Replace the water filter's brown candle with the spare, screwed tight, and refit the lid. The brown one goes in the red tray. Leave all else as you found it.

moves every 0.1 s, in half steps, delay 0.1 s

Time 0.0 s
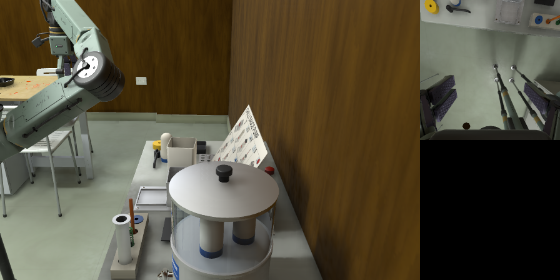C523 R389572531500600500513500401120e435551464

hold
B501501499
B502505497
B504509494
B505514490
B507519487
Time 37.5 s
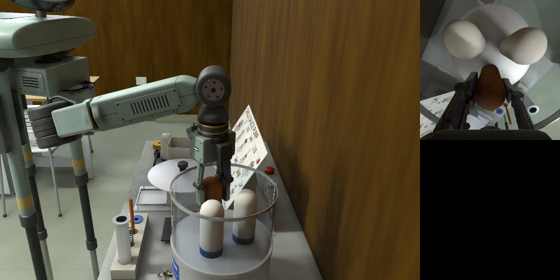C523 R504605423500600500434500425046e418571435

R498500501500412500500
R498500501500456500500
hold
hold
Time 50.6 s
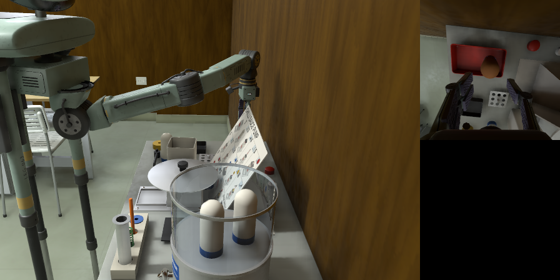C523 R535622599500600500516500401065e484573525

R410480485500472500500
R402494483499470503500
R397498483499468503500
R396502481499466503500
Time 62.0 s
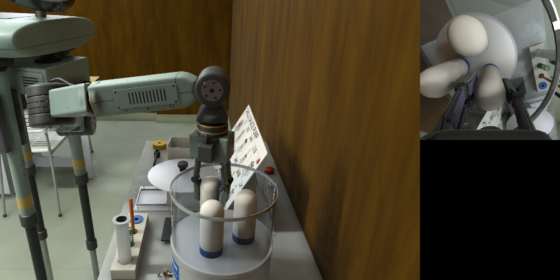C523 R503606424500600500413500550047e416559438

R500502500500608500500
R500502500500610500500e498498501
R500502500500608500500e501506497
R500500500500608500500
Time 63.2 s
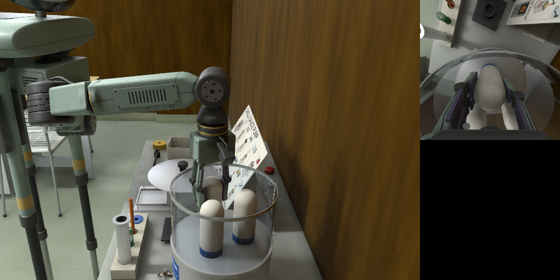C523 R504606423500600500598500521047e416560438

R498500501500608500500
R498498501500606500500e499502498
R500498500500608500500
R500498500500610500500e499492503
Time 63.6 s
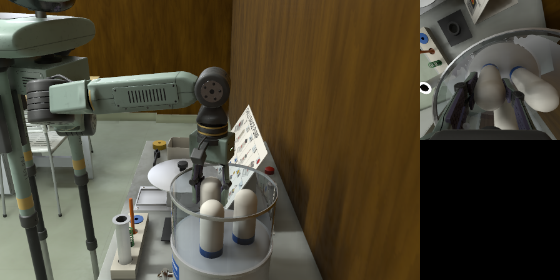C523 R503606423500600500577500436047e415560438

R500498500500610500500
R500498500500600500500
R500498500500564500500
hold
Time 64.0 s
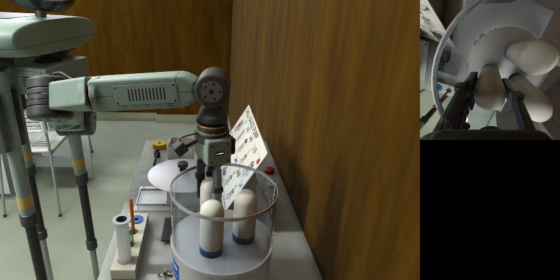C523 R503606423500600500520500402047e415556440

hold
hold
R500498500500500500510
hold
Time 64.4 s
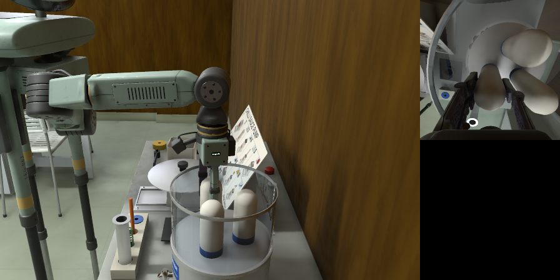C523 R503606423500600500519500402048e415556440

hold
hold
R500502500500476500500
R500502500500432500500
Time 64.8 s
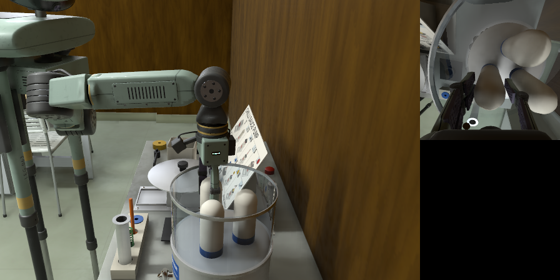C523 R504606423500600500525500403057e415556440

R498500501500400500500
R500500500498390501500
R500500500498390501500
R501500502500390500500
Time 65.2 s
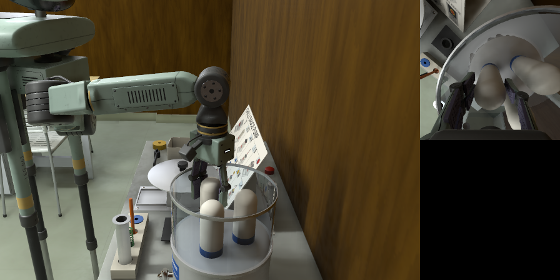C523 R503606424500600500586500448057e416561438

R500500500500388500500
R500500500500388500500
R500502500500390500500
R500502500500390500500
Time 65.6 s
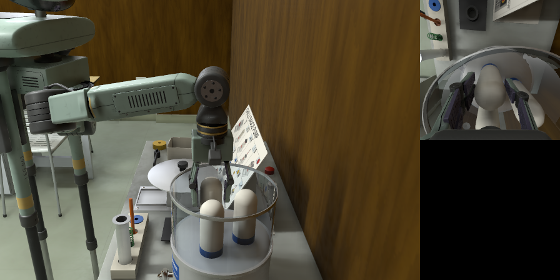C523 R503606423500600500593500537057e416565436

R500500500500388500500
R500500500500386500500
R500500500498390501500
R500500500498388501500
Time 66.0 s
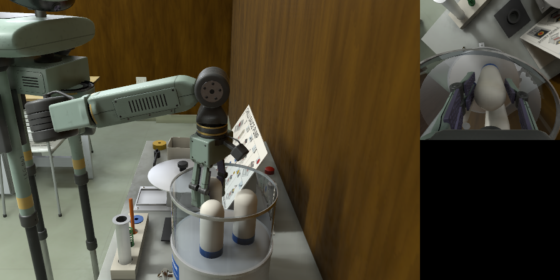C523 R503606424500600500545500589057e417568435

R500500500500388500500
R500500500501388502500e503502501
R500500500500388500500
R500500500500388500500
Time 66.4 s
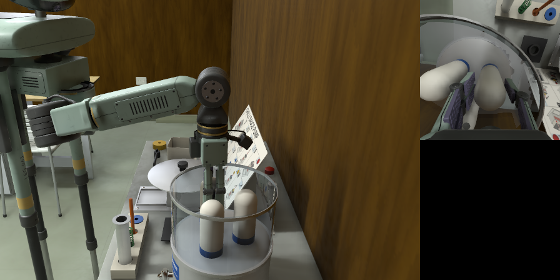C523 R503606424500600500464500593057e417570435

R500500500500392500500
R500500500500390500500e503496501
R500500500500388500500e496484505
R500498500498388501500
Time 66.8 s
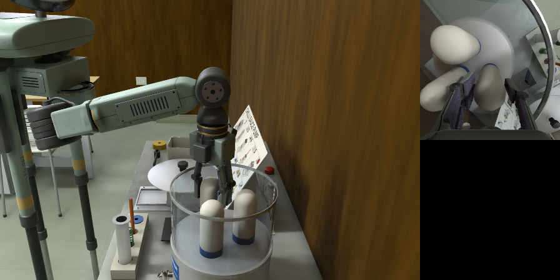C523 R503606424500600500408500538057e417570435

R500500500500388500500
R500500500500386500500
R499502498500388500500e496490502
R500500500500388500500
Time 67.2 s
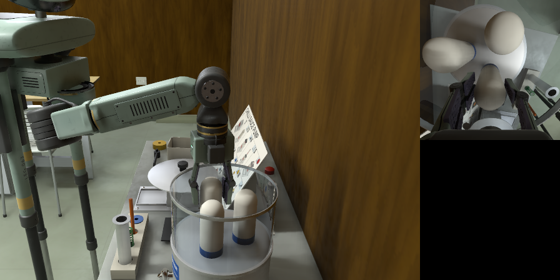C523 R503606423500600500414500448057e417570435

R500498500500388500500
R500500500500390500500
R500502500498414501500
R500500500498456501500
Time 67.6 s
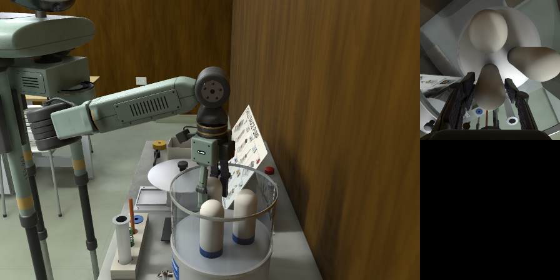C523 R503606424500600500466500406057e418572434

R500500500500488500500
R500500500
hold
R500500500500500500481
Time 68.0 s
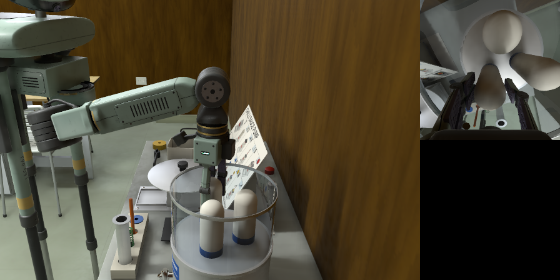C523 R503606424500600500468500405057e418572434

hold
hold
hold
hold
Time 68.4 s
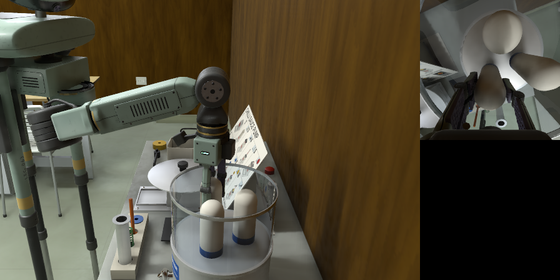C523 R503606424500600500468500405047e418572434

hold
hold
hold
R500500500500526500500
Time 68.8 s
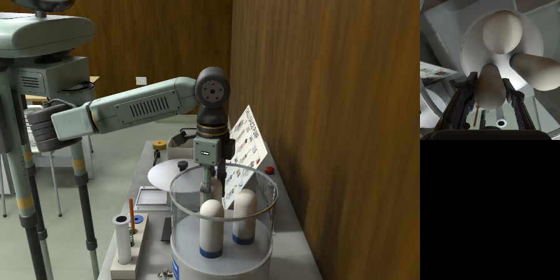C523 R503606424500600500467500406047e418572434

R500500500500568500500
R500500500500600500500
R500500500500610500500
R500500500500612500500
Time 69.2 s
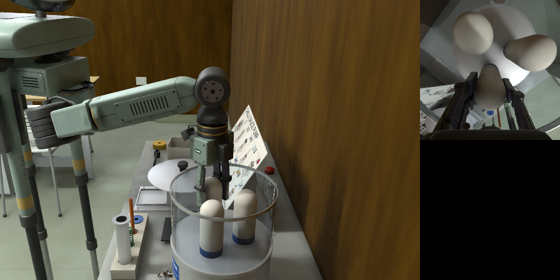C523 R503606424500600500418500443047e417570435

R500500500500610500500
R500500500500612500500
R500500500500612500500e495476507
R500500500500612500500
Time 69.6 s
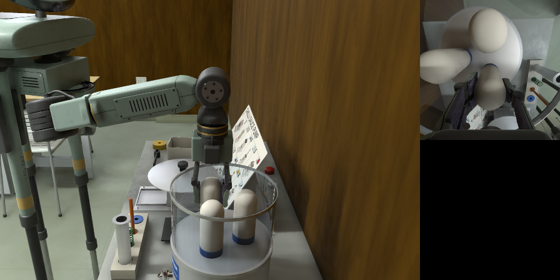C523 R503606424500600500402500522047e416566436

R500500500500608500500
R500500500500612500500
R500500500500612500500
R500500500500614500500
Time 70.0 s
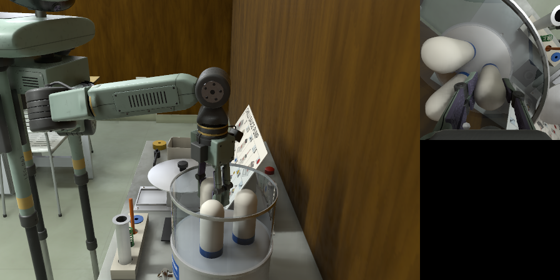C523 R504606424500600500458500591047e416562437

R500500500500612500500
R500500500500612500500e498498501
R500500500500610500500
R500500500500610500500e498500501
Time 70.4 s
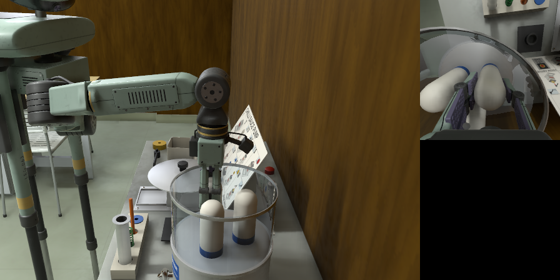C523 R504606423500600500537500593047e415560438

R498500501500612500500e499506498
R498500501500612500500
R500500500500610500500e496496502
R500500500500612500500e504502498
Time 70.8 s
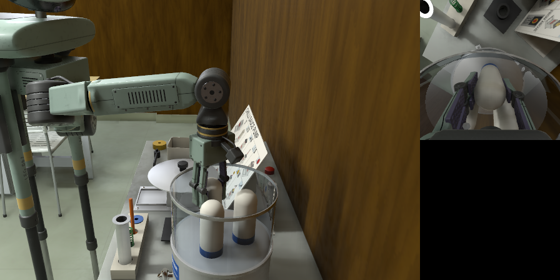C523 R503606423500600500589500546047e415559438

R500500500500614500500
R500500500500614500500e499504498
R500500500500610500500
R500500500500610500500e501496502
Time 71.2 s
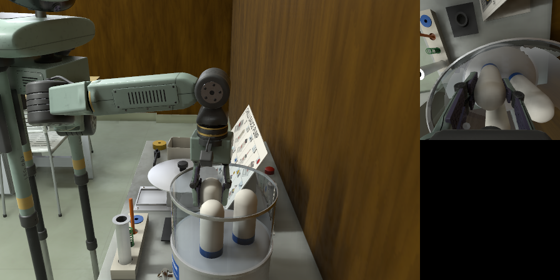C523 R503607423500600500594500465047e415560438

R500500500500610500500e501508497
R500500500500610500500
R500500500500610500500
R500500500500586500500
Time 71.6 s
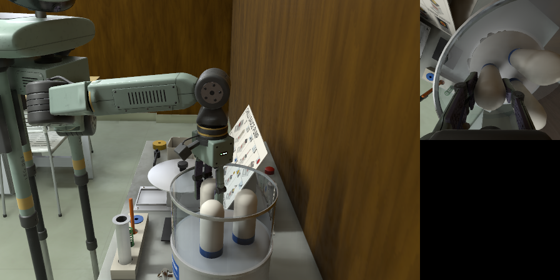C523 R503607423500600500538500408047e415559439

R500500500500544500500
hold
hold
R500500500500500500510
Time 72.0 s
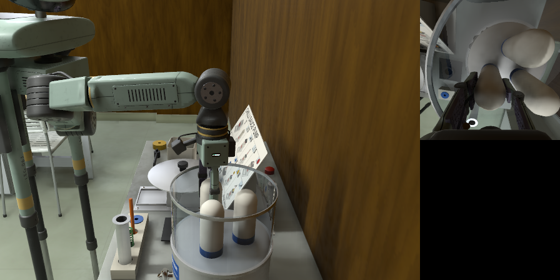C523 R503607423500600500520500402047e415557439

hold
hold
hold
R500500500500492500500
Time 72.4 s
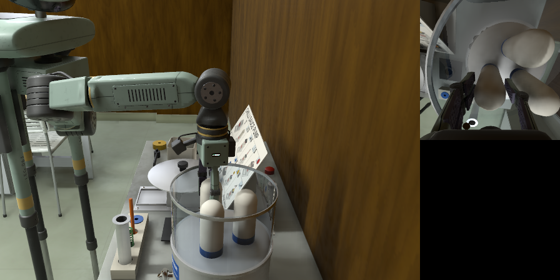C523 R503607423500600500520500402057e415557439

R500500500500454500500
R500500500500412500500
R500500500500392500500e502528487
R500500500500388500500
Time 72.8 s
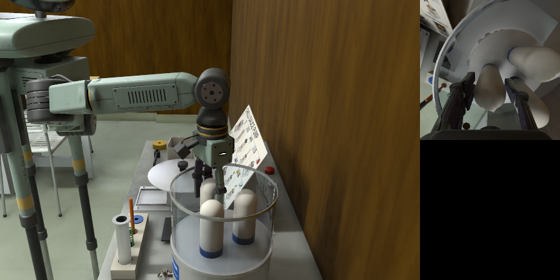C523 R503607423500600500566500425057e415561438

R501500502500388500500
R501500502500386500500
R500502500500388500500
R499502498500388500500
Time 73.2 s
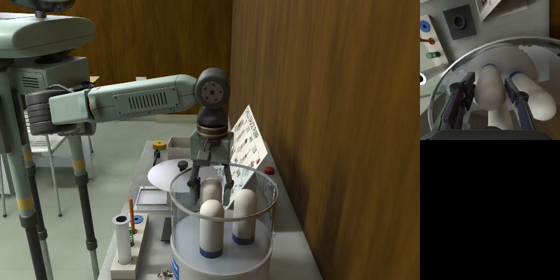C523 R503607423500600500600500508057e416565436

R500500500500390500500
R501500502500386500500
R500500500498390501500
R500500500500390500500
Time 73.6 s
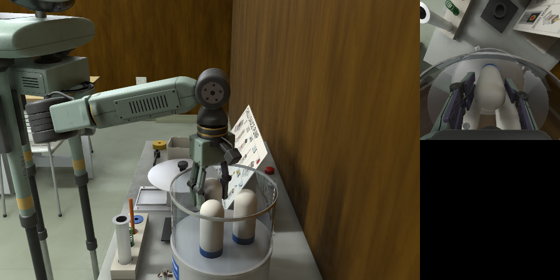C523 R503607424500600500569500572057e417569435

R500500500500388500500
R500500500500388500500
R500500500500388500500e498494501
R500500500500390500500
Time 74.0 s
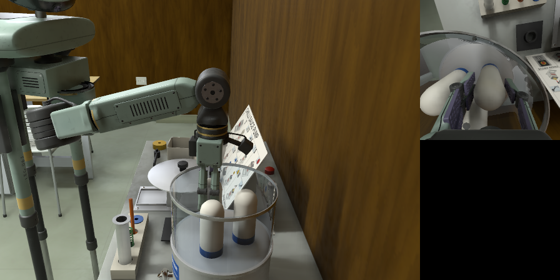C523 R503607424500600500483500599057e417570435

R499500498500390500500
R500500500500388500500
R500500500500390500500e499490503
R500500500498390501500
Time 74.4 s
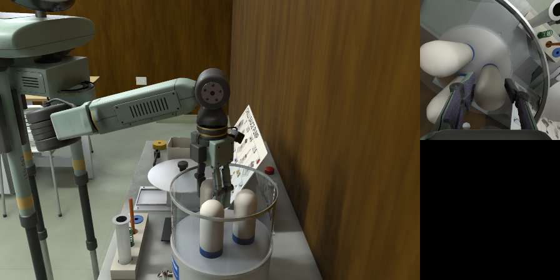C523 R503607424500600500422500563057e417570434

R499498498498390501500
R500500500500388500500
R500502500500390500500e498496501
R500500500500386500500e497486504
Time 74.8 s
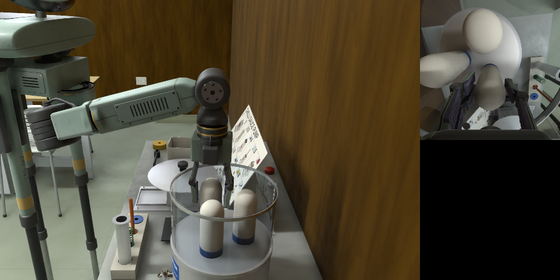C523 R503607423500600500401500486057e417571434

R500498500500388500500
R500500500500390500500
R500502500500390500500
R500500500498396501500
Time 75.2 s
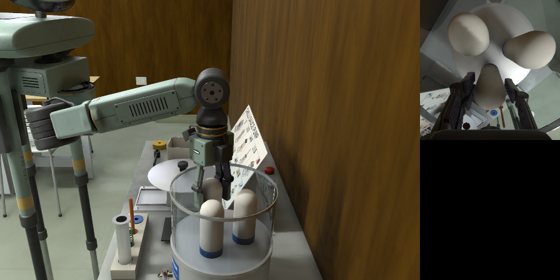C523 R503607423500600500443500418057e417572434

R500500500498434501500
hold
hold
hold
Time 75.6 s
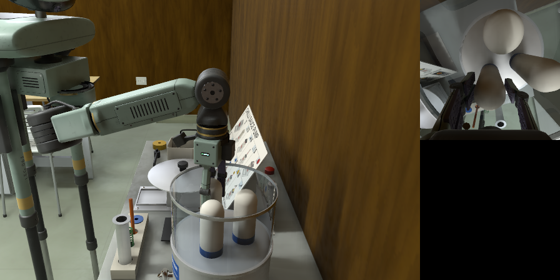C523 R503607423500600500469500405057e418573434

R500500500500500500481
hold
hold
hold
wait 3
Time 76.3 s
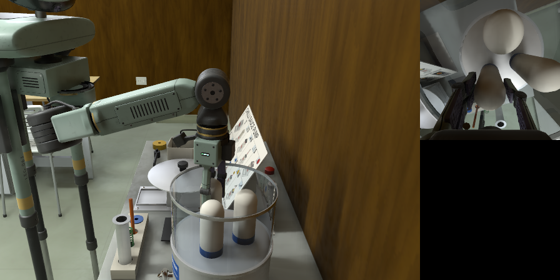C523 R503607424500600500469500405047e418573434

hold
hold
hold
R500500500500524500500
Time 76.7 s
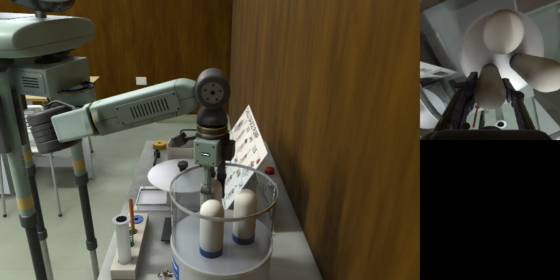C523 R503607424500600500469500405046e418573434

R500500500500568500500
R500500500500600500500
R500500500500610500500
R500500500500612500500
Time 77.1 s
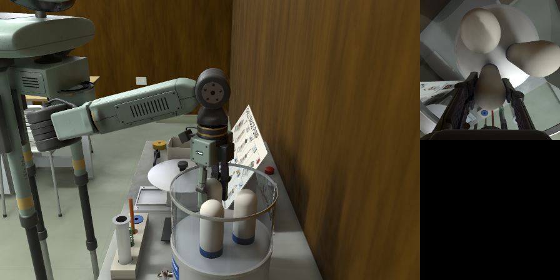C523 R503607424500600500419500442046e417571435

R500500500502610499500
R500500500500614500500
R500500500499612498500
R500500500499610498500
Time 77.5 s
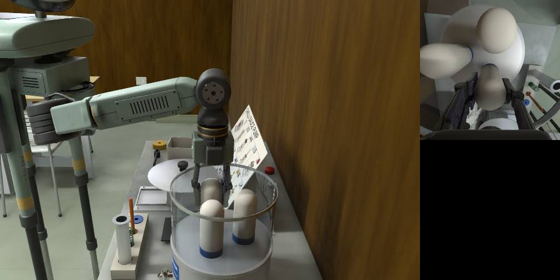C523 R503607424500600500400500509046e417567435

R500500500499612498500
R500500500499612498500e492476507
R500500500499610498500
R500500500499612498500
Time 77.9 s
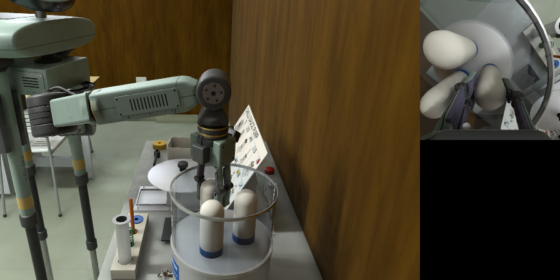C523 R504607424499600500440499580046e416563437

R500500500499610498500
R500500500499612498500
R500500500497612499500e496496502
R500500500498610501500
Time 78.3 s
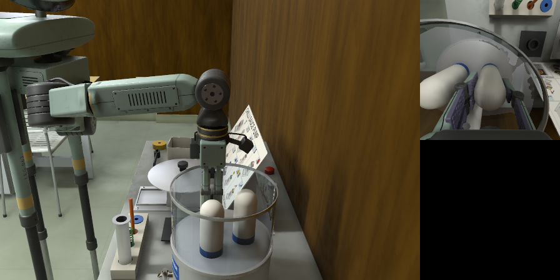C523 R504607423500600501518499598046e415560438

R500500500498608501500
R498500501498610501500e499502498
R500500500498610501500
R500500500498610501500e503500501
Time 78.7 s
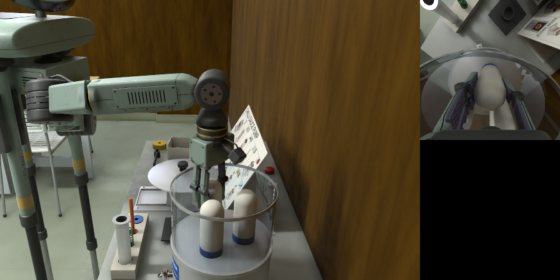C523 R503607423500600500589499545046e415560438

R500500500498612501500e502506499
R500500500500612500500
R500500500500610500500e502500499
R500500500500612500500e502504499
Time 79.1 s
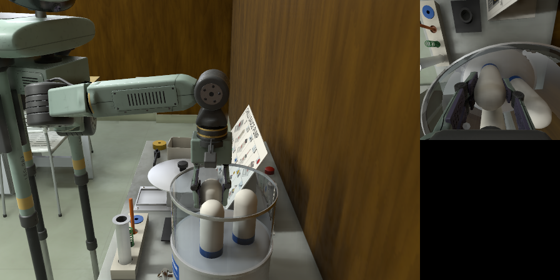C523 R503607423500600500597500476046e415560438

R500500500500612500500
R500500500500612500500
R500500500500612500500
R500500500500586500500
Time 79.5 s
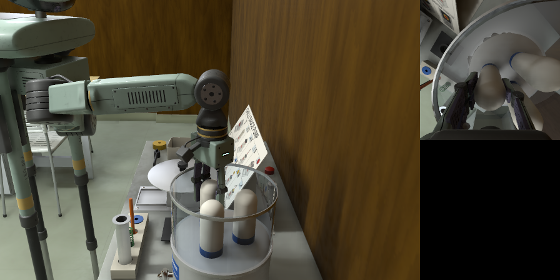C523 R503607423500600500548500412046e415557440

R500500500500542500500
hold
hold
R500500500500500500510
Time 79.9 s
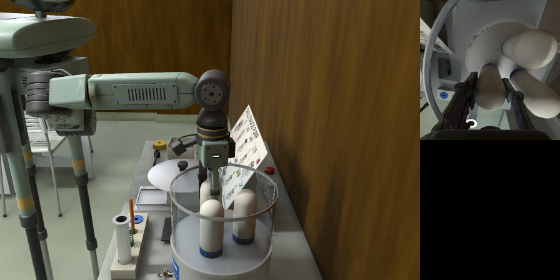C523 R503607423500600500521500402046e415556440

hold
hold
hold
R500500500500494500500
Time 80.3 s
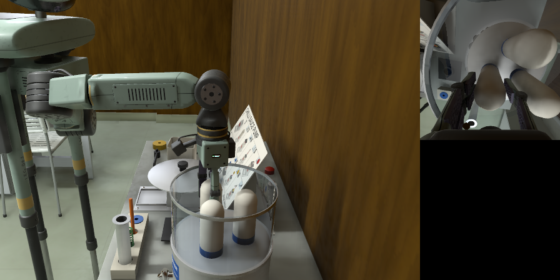C523 R503607423500600500520500402057e415556440

R500500500500460500500
R500500500500424500500
R500500500500408500500
R500500500500406500500
